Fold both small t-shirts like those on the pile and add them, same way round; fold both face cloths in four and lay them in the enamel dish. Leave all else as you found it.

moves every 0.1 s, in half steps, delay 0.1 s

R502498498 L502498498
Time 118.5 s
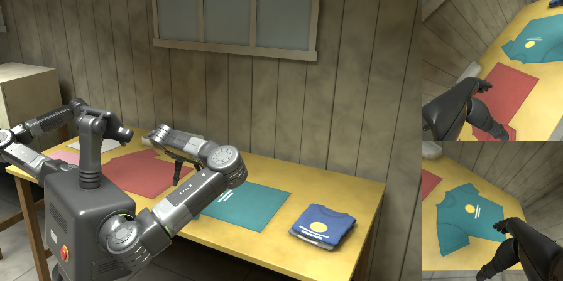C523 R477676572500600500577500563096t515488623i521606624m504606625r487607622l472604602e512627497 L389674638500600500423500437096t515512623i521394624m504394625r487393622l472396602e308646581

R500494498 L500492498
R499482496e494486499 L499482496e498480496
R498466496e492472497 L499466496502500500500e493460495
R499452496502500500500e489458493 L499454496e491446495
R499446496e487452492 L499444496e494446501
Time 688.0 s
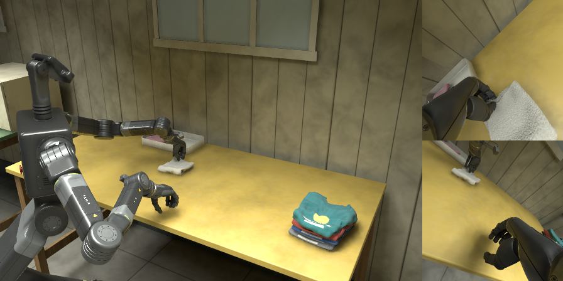C523 R451716585510598514560483578030t515524625i521569626m504569625r488570621l473572609e421679481 L454718699495600493442492419000t513451620i520440626m502441625r487448621l473446610e364678699

L496478499m502513494
L496476497500498500500
L493478495500496500500
L493478495
L492482497500496500500
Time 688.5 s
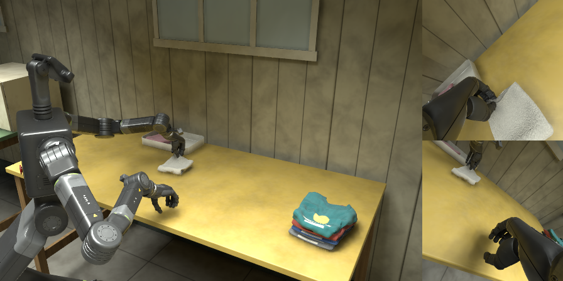C523 R451716585510598514560483578030t515524625i521569626m504569625r488570621l473572609e421679481 L453713698495600493443492418000t513451620i520440626m502441626r487448621l473446610e365676700

L488482500500494500500
L486484498500492500500
L486484500500490500500
L486488500500490500500
L486490500500490500500e497494506
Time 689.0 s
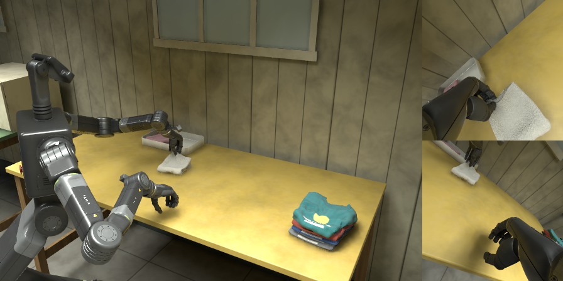C523 R451716585510598514560483578030t515524625i521569626m504569625r488570621l473572609e421679481 L450710698496600493449492414000t513451620i520440626m502441626r487448621l473446610e364676701

L486494500500490500500
L488494500500490500500
L492494499
L494496501
hold
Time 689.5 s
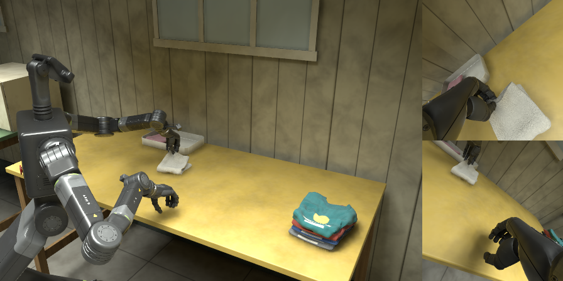C523 R451716585510598514560483578030t515524625i521569626m504569625r488570621l473572609e421679481 L448709698496600493455492411000t513451620i520440626m502441626r487448621l473446610e364675701

hold
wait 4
L500502502
L500506502
L501510504500498500500
L501512504
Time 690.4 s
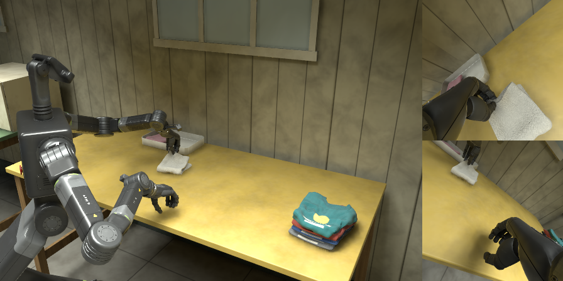C523 R451716585510598514560483578030t515524625i521569626m504569625r488570621l473572609e421679481 L448710699496600493455492411000t513451620i520440626m502441626r487448621l473446610e364675701

L501514506
L501516504
L501516504
L501516504
L500516502
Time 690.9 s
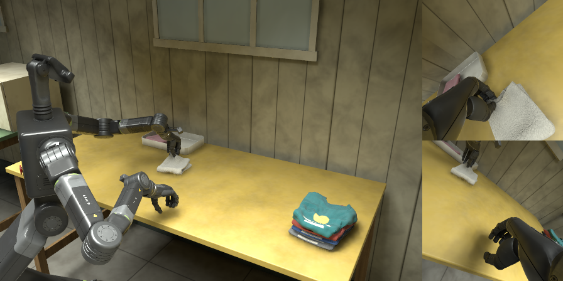C523 R451716585510598514560483578030t515524625i521569626m504569625r488570621l473572609e421679481 L449714700496600493455492411000t513451620i520440626m502441626r487448621l473446610e363677701

L500516502
L500516502
L498514502
L498512500
L498508500
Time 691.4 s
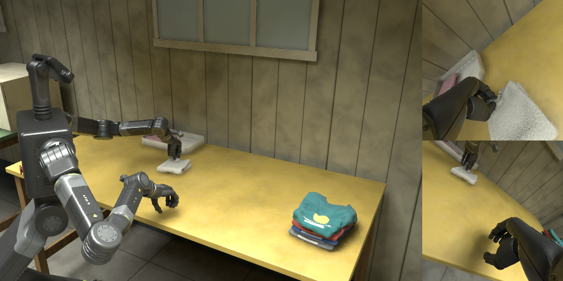C523 R451716585510598514560483578030t515524625i521569626m504569625r488570621l473572609e421679481 L449719700496600493455492411000t513451620i520440626m502441626r487448621l473446610e363679700

L500504500
hold
hold
hold
L501498504500500498500t506474485i499524490m502512495
L503498508502500498500t504489495i500515495m502507497r500497500l499497500
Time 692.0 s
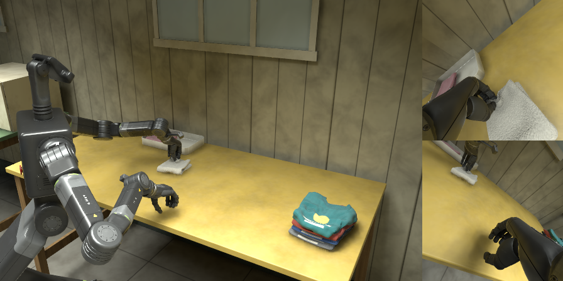C523 R451716585510598514560483578030t515524625i521569626m504569625r488570621l473572609e421679481 L450719700496600493455492411000t514451620i521441626m502441626r487448621l473446610e363679700

L503498510504500498500t502508503i499503499m502501499r500492500l500495499
L505496509504500498500t500513504i498501499m501501499r500493500l500495500
L505496509506500497500t501520504i498496499m501496499r500491500l499491500
L505496509506500497500t501514502i499499499m500499499r500498500l500496500
L505498509506500497500t501512501i500494500m500494500r500494500l500493500
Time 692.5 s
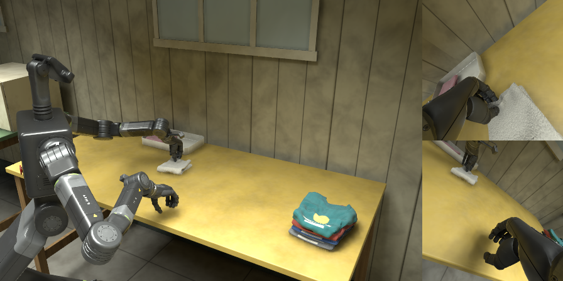C523 R451716585510598514560483578030t515524625i521569626m504569625r488570621l473572609e421679481 L451719703498600497455496411016t515469625i521439625m504438625r487438621l472437609e363679700

L505496511506500497500t500501500i500498500m500498500r500498500l501497500
L508496513506500497500t500504499i500493500m500493500r500493500l500492500
L506496513506500497500t500499499i500497500m500498500r500497500l500497500
L505494511506500497500t500506500i500493500m500493500r500493500l500493500
L503492508505500495500r500495500
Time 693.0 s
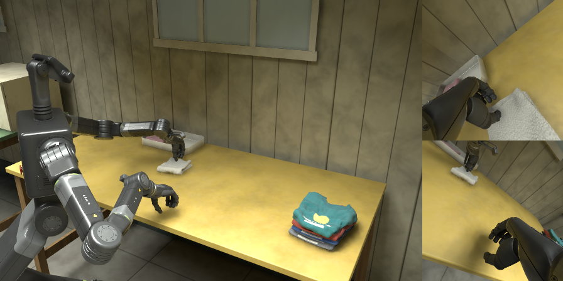C523 R451716585510598514560483578030t515524625i521569626m504569625r488570621l473572609e421679481 L453719706500600501455501411026t515473624i521433625m504433625r487433621l472431609e364678699

L501490504505500495500
L498488500506500497500
L498480500506498497500
L500472498504498498500
L500464498504498498500e505482505
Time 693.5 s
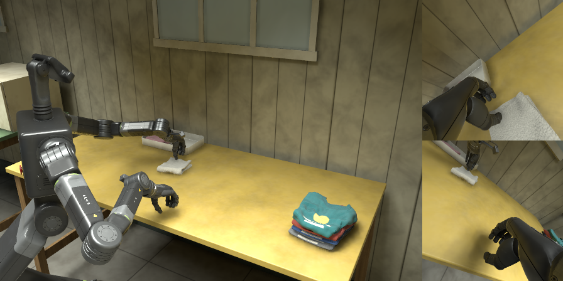C523 R451716585510598514560483578030t515524625i521569626m504569625r488570621l473572609e421679481 L454715707503600506456507411035t515478625i521429625m504428625r487428621l473426609e364677700

L498464496504498498500
L495470491506498497500
L492478481506498497500
L490480473506496497500
L488480467506496497500
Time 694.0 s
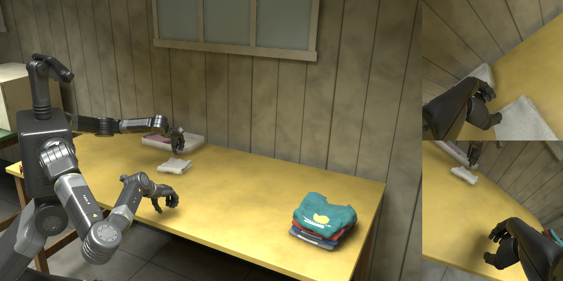C523 R451716585510598514560483578030t515524625i521569626m504569625r488570621l473572609e421679481 L453708703506599511458512410035t515478625i521429625m504428625r487428621l473426609e365675700

L487484461508496497500
L484486458508496497500
L484492456508496497500
L484494456508496497500
L482502454508496497500
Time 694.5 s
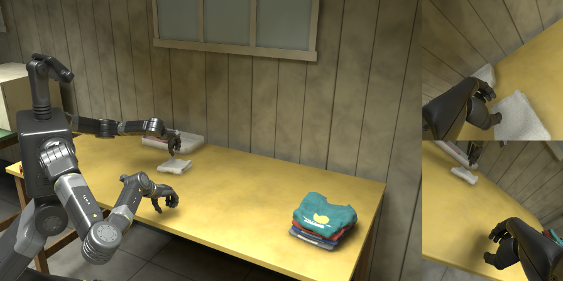C523 R451716585510598514560483578030t515524625i521569626m504569625r488570621l473572609e421679481 L450705693508598518462520410035t515478625i521429625m504428625r487428621l473426609e367677698

L482506456508496497500
L485510460506496497500
L485512466506496499500e510508487
L486514470504496499500
L489512475504498499500
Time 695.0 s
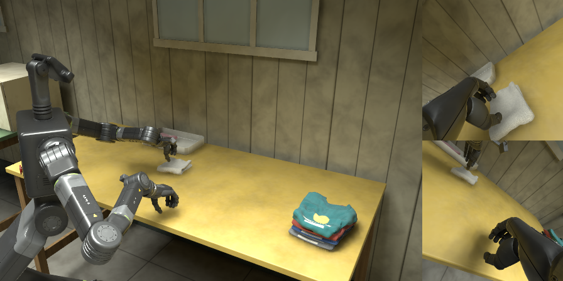C523 R451716585510598514560483578030t515524625i521569626m504569625r488570621l473572609e421679481 L446708683509597524465526410035t515478625i521429625m504428625r487428621l473426609e369680694

L492508485
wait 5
L498498502
hold
hold
hold
L498504498
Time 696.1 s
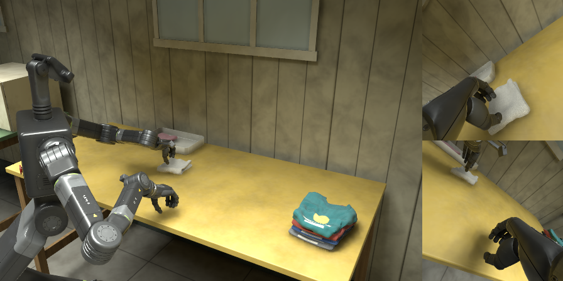C523 R451716585510598514560483578030t515524625i521569626m504569625r488570621l473572609e421679481 L445709681509597525466526410035t515478625i521429625m504428625r487428621l473426609e369681693

L496508497498504500500
L495510495498506500500
L494512497498506500500
L493516495498506500500
L493520495498506500500
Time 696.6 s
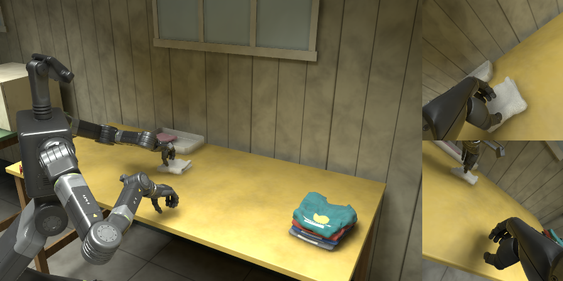C523 R451716585510598514560483578030t515524625i521569626m504569625r488570621l473572609e421679481 L444712680510597523462525411035t515478625i521429625m504428625r487428621l473426609e367683694

L496520497
L498520498500504500500
L498522498
L498522500
L498522500
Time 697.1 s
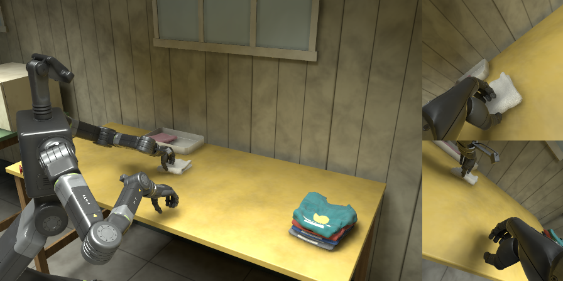C523 R451716585510598514560483578030t515524625i521569626m504569625r488570621l473572609e421679481 L444718679510597522459524412035t515478625i521429625m504428625r487428621l473426609e365685693

L498520500
L498518500502500498500
L498514500t500497500i500502500m500502500r500502500l500502500
Lt500494499i500501500m500501500r500505500l500505500e502498502
L500502502502500500500t500496500i500501500m500501500r500502500l500502500
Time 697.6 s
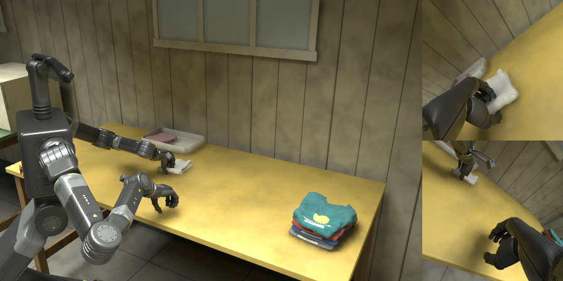C523 R451716585510598514560483578030t515524625i521569626m504569625r488570621l473572609e421679481 L444722679511597523459526412032t515476624i521429625m504429625r487430621l472428609e364687693

L501500504504500498500t500497500r500504500l500504500
L501500504504500498500t501486496i500507498m500504499r500503500
L499498504504500498500t503471489i500515496m500508498r500504500l500503500
L501498504504500499500t505462481i500521493m500511496l500502500
L501500504504500499500t504472485i499518494m500510497r500503500l500502500
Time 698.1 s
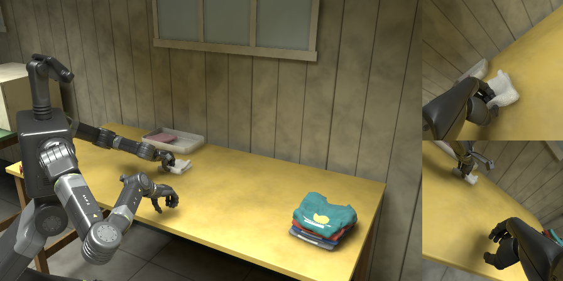C523 R451716585510598514560483578030t515524625i521569626m504569625r488570621l473572609e421679481 L444722680512596527460529413006t516457619i521436623m504435624r487435621l472432609e365687693

L501500504504500498500t503476487m500509497l500503500
L499500504504500498500i499518494r500503500
L499500504504500498500t504475486i500520493m501509497r500503500l500503500
Li500521493m501510497r500503500l500503500
L501500504504500498500t504475486r500503500
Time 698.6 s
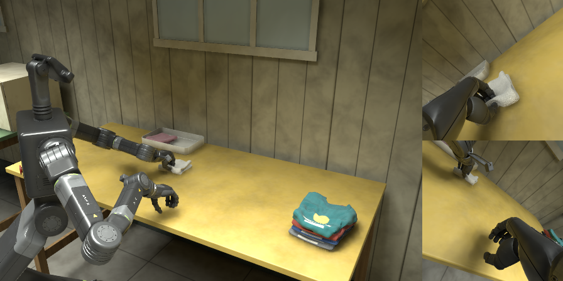C523 R451716585510598514560483578030t515524625i521569626m504569625r488570621l473572609e421679481 L445722681514594530460533414004t516455620i520436624m504437624r487438622l472437609e365687693

Lt504474485i500522492m500510497l500502500
L501500504504500498500t504473485r500502500l500502500
Li499522492r500502500
Lt503472484m500511496r500502500l500502500
Li497523491r500502500
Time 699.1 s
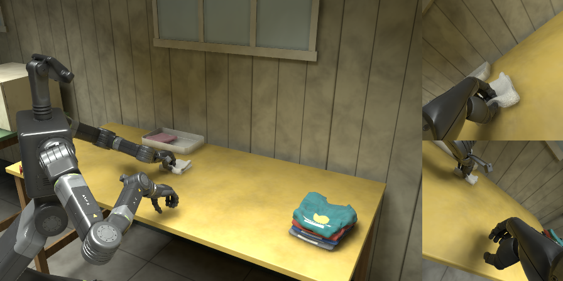C523 R451716585510598514560483578030t515524625i521569626m504569625r488570621l473572609e421679481 L445722681515593532461536415003t517455620i523437625m504438625r487441622l472440609e365687693

Lr500502500
Lt503471483m501511495r500502500l500501500
hold
Li496523491r500502499
Ll501501500
Li498524490m500512495
Li501525490
Lt504471483
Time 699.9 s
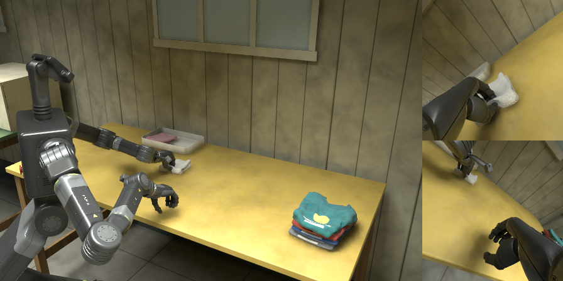C523 R451716585510598514560483578030t515524625i521569626m504569625r488570621l473572609e421679481 L445722681515593532461536415002t517455621i525438626m504439625r487443622l473442609e365687693

Lr500502500l500501500
L498494502t503470482
L499484504
L501474506
L501468506m501512495
L501464508
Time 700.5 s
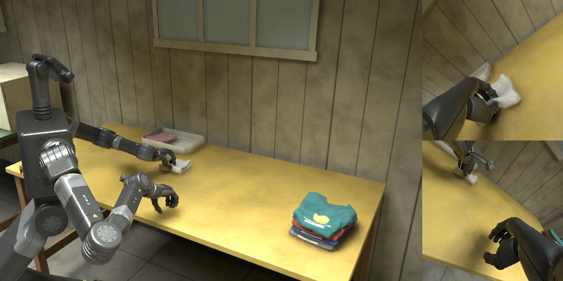C523 R451716585510598514560483578030t515524625i521569626m504569625r488570621l473572609e421679481 L445719682515593532461535415001t517455621i525438626m504439625r487444622l473443609e365685694

L501460510498500502500
L502458512e507476511
L502458512m500513495
L502456516498500500500
L502454518t503470482l500501500
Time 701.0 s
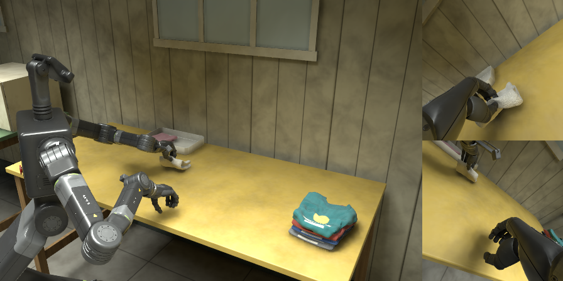C523 R451716585510598514560483578030t515524625i521569626m504569625r488570621l473572609e421679481 L446709685514594531460534415001t517455621i525438626m505440625r487445622l473443609e366680696

L503450522498500500500i495524490r501501500
L503452524496502501500
L506450528r500502500
L506452528498502502500t501469481i489520491m500513494l500501500
L504450532t501468481e500468516
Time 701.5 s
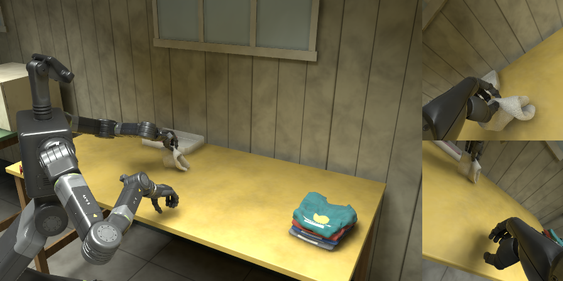C523 R451716585510598514560483578030t515524625i521569626m504569625r488570621l473572609e421679481 L447697690514595529459532414000t520455621i531441625m504441625r487446622l473444609e367675700

L502450534500502500500e496466519
L501450538i489521491
L499450542
L498450549502502498500
L498452551r500501500
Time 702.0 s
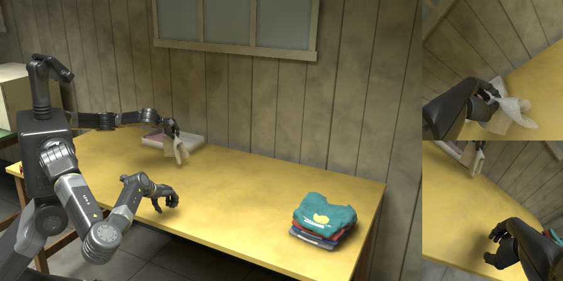C523 R451716585510598514560483578030t515524625i521569626m504569625r488570621l473572609e421679481 L448685700514595528458532415000t520455621i531441625m504441625r487447622l473445609e365667704

L497458553504502498500
L497466555
L499476557504502498500
L501486558504500498500
L501492558504500498500e481488512
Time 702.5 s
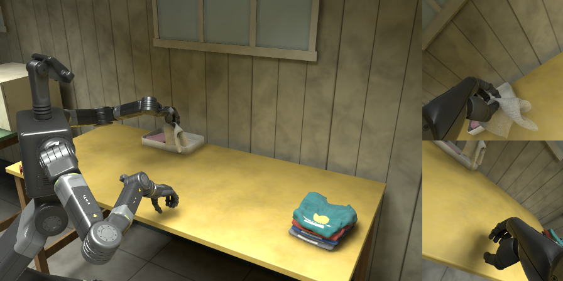C523 R451716585510598514560483578030t515524625i521569626m504569625r488570621l473572609e421679481 L448677713516594530458534416000t520454621i531441625m504441625r487447622l473445609e361664708

L503494558506500497500e481488512
L503494558506500497500
L504496560506500497500
L504496562505500495500
L506496560505500495500
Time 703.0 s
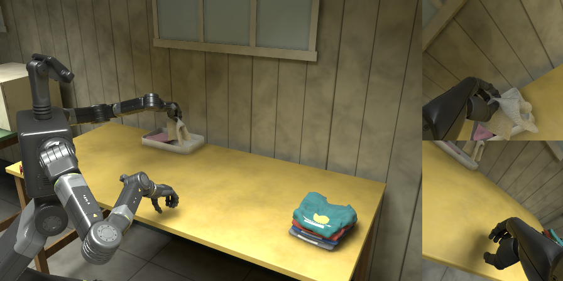C523 R451716585510598514560483578030t515524625i521569626m504569625r488570621l473572609e421679481 L450676730517592535459539418000t520454621i531441625m504441625r487447622l473445609e356661711

L507496558506500497500
L509496555506502497500
L509496553506502497500
L509498551505500495500
L510498545505500495500l500501500
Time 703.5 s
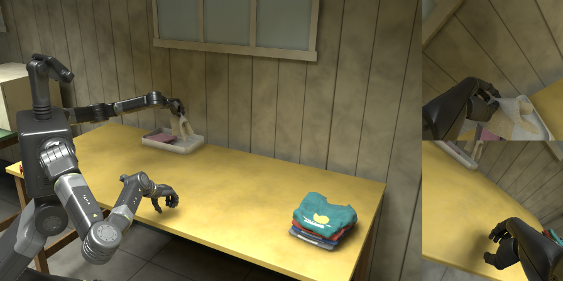C523 R451716585510598514560483578030t515524625i521569626m504569625r488570621l473572609e421679481 L452675743519590538459543419000t520454621i531441625m504441625r487447622l473445609e355661711

L511500541506500497500
L511500541506500497500e508492499
L511506537
L511510535504500498500
L512514533504500498500
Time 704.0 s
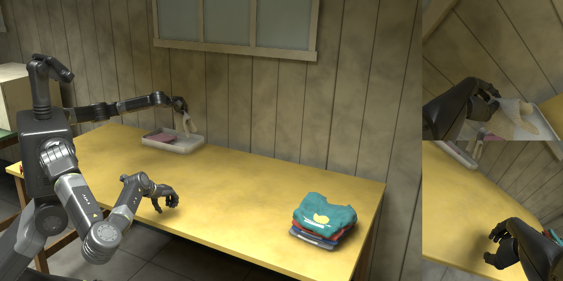C523 R451716585510598514560483578030t515524625i521569626m504569625r488570621l473572609e421679481 L456677755521588542460547421000t520454621i531441626m504441625r487447622l472446609e358660710

L510516531504500498500
L510518527504500498500
L509516525
L509514523504500498500
L506510517m501513494
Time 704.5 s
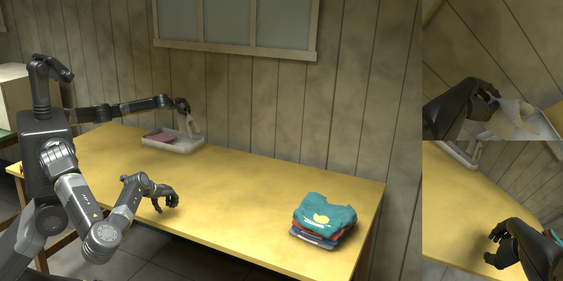C523 R451716585510598514560483578030t515524625i521569626m504569625r488570621l473572609e421679481 L459681763522587544461549422000t520454621i531440626m504441625r487447622l472446609e361661708

Li488522490
L498500502
hold
hold
hold
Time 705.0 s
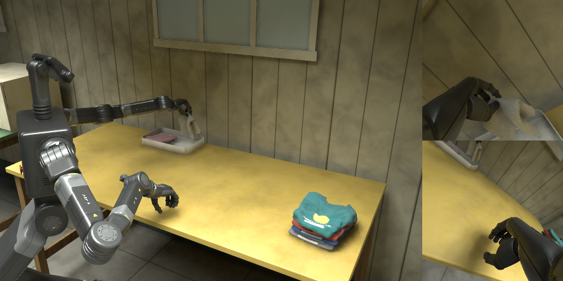C523 R451716585510598514560483578030t515524625i521569626m504569625r488570621l473572609e421679481 L460683765523586545461550423000t521454621i532440626m503442625r487447622l472446609e362661708

hold
hold
L499496496
hold
hold
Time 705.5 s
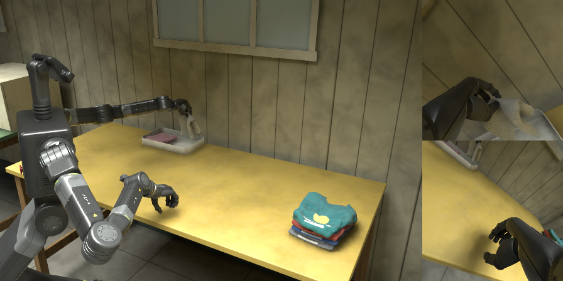C523 R451716585510598514560483578030t515524625i521569626m504569625r488570621l473572609e421679481 L460683765523586545461550423000t521454621i532440626m503442625r487447622l472446609e362661708

hold
hold
hold
hold
hold
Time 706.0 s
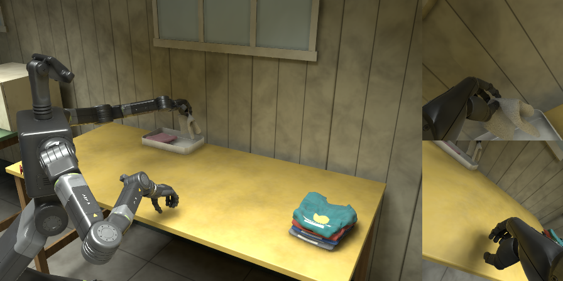C523 R451716585510598514560483578030t515524625i521569626m504569625r488570621l473572609e421679481 L460683765523586545461550423000t521454621i532440626m503442625r487447622l472446609e362661708

hold
hold
hold
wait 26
L493498495
L489500491
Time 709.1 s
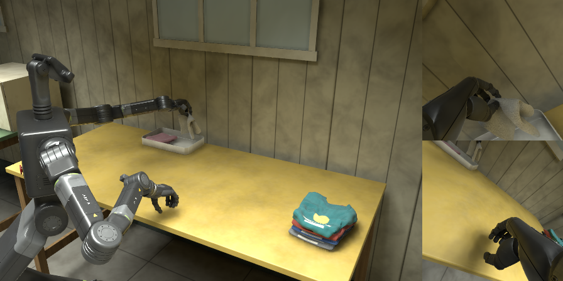C523 R451716585510598514560483578030t515524625i521569626m504569625r488570621l473572609e421679481 L460683765523586545461550423000t521454621i532440626m503442625r487447622l472446609e361661708

L489504489
L489508489
L491512493
L496512497
L498516500
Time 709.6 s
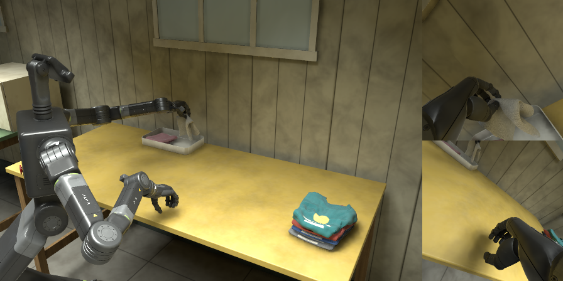C523 R451716585510598514560483578030t515524625i521569626m504569625r488570621l473572609e421679481 L458685763523586545461550423000t521454621i532440626m503442625r487447622l472446609e359663709

L498520502
L501520506
L503516510
L508512513
L508512517
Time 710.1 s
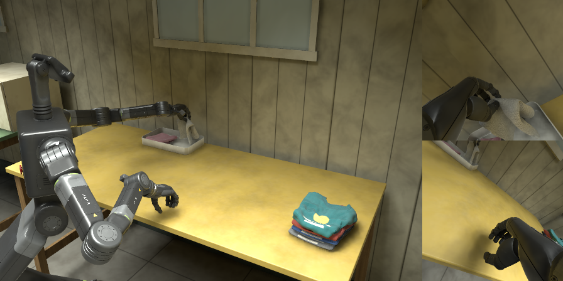C523 R451716585510598514560483578030t515524625i521569626m504569625r488570621l473572609e421679481 L459690764523586545461550423000t521454621i532440626m503442625r487447622l472446609e360665707

L506516513
L503520506
L498520498
L495514493
L490512487498500500500e491502505
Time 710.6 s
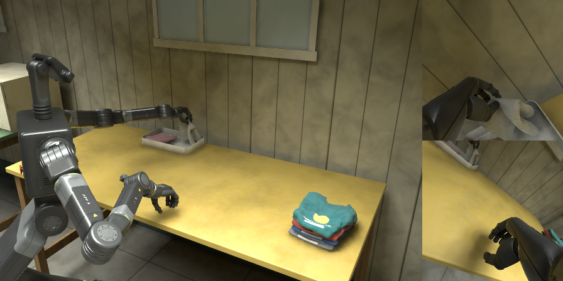C523 R451716586510598514560483578030t515524625i521569626m504569625r488570621l473572609e421679481 L460695766523586545461550423000t521454621i532440626m503442625r487447622l472446609e362667706

L488510483498500502500
L488508481498500502500
L490508481
L490508485498500500500
L490508487
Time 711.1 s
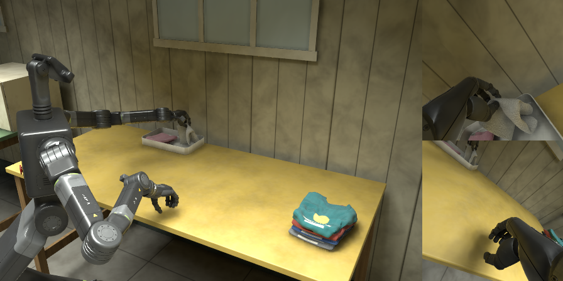C523 R451716585510598514560483578030t515524625i521569626m504569625r488570621l473572609e421679481 L458698762522587544461549422000t521454621i532440626m503442625r487447622l472446609e359668707

L492508487498502500500
L493506489
L493506491498500500500
L495504493
L495502495
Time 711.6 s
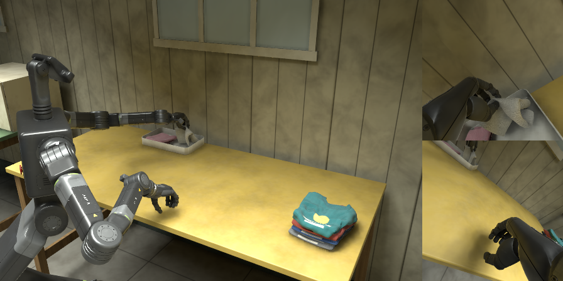C523 R451716585510598514560483578030t515524625i521569626m504569625r488570621l473572609e421679481 L456701760522588542461548421000t521454621i532440626m503442625r487447622l472446609e357669708

Lt501469481
hold
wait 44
L498500496
L495504491498500502500
L492508487496500502500
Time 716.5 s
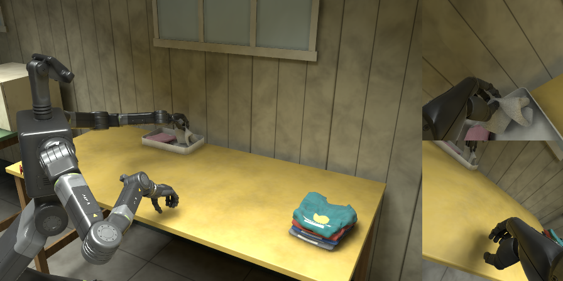C523 R451716585510598514560483578030t515524625i521569626m504569625r488570621l473572609e421679481 L456702759522588542461547421000t521454621i532440626m503442625r487447622l472446609e356670708

L490510487
L488512487496500502500
L490512485496500502500
L490514485494500503500
L492518485494500503500
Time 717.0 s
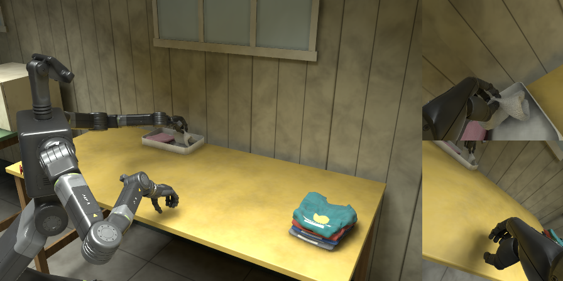C523 R451716585510598514560483578030t515524625i521569626m504569625r488570621l473572609e421679481 L454705755520590539460544420000t521454621i532440626m503442625r487447622l472446609e354671708

L490518485492500503500
L492518485492502503500
L492516487493500505500
L493518489491500505500
L493520489490500503500
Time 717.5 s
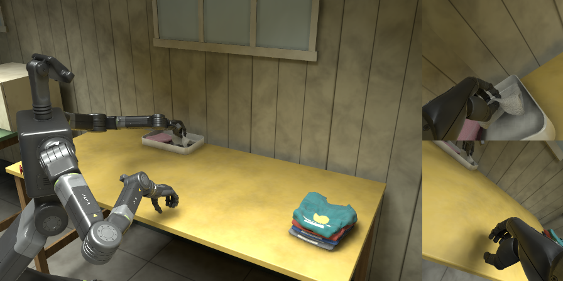C523 R451716585510598514560483578030t515524625i521569626m504569625r488570621l473572609e421679481 L452710752517593533458537417000t521454621i532440626m503442625r487447622l472446609e354673708

L493520491492500503500
L495518493492500503500
L495516495492500503500e502496500
L495516495494500503500
L498514496494500503500
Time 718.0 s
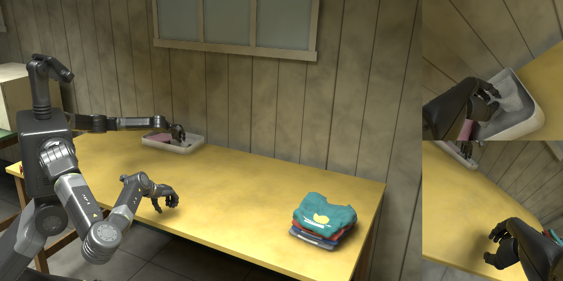C523 R451716585510598514560483578030t515524625i521569626m504569625r488570621l473572609e421679481 L450716750514595526457530415000t521454621i532440626m503442625r487447622l472446609e354673707

L498514496494502503500t501468480
L498510498496502502500
L498506498498500502500
hold
hold
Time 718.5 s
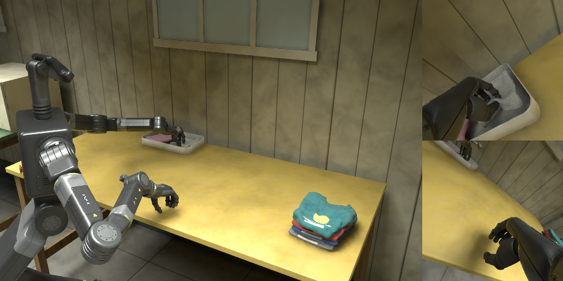C523 R451716585510598514560483578030t515524625i521569626m504569625r488570621l473572609e421679481 L450719749512597523457526414000t520454621i532440626m503442625r487447622l472446609e354674707

L498498500
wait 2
L500492502
L501486504
L503480506
L503480506i488523490
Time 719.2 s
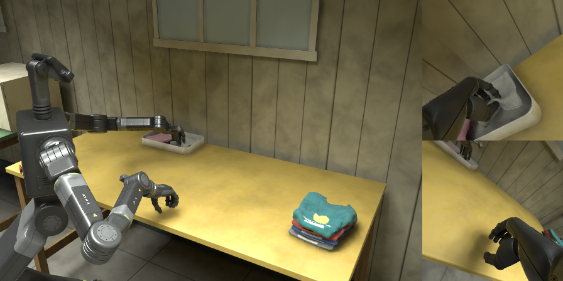C523 R451716585510598514560483578030t515524625i521569626m504569625r488570621l473572609e421679481 L450717750512597523457526414000t520454621i532440626m503442625r487447622l472446609e355673707

L503478508
L503476508
L505474511t503469481i495528488
L505476511
L506480513r500501500
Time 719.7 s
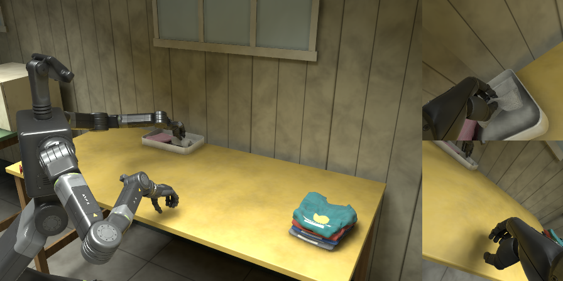C523 R451716585510598514560483578030t515524625i521569626m504569625r488570621l473572609e421679481 L452712752512597523457526414000t518453621i524437627m503442625r487447622l472446609e356670707

L508482515
L508482517
L510484517t503469480
L508486519
L508486519
